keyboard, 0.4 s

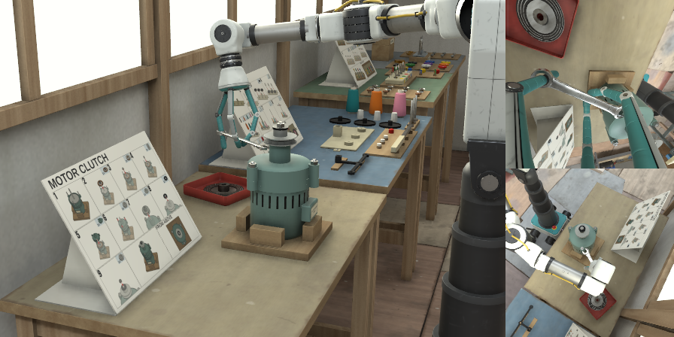R -25 498 1843, 15 96 -25, 67 -28 -69, 47, tips 0 -76 198, 0 2 197, -12 -1 199. Base. Camera 696, 0 29 96, 100 -1 0

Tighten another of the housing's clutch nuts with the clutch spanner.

> a10 r3 w8 x2 thumb 0 -5 -2 index -1 -1 -1 middle 0 -1 -1
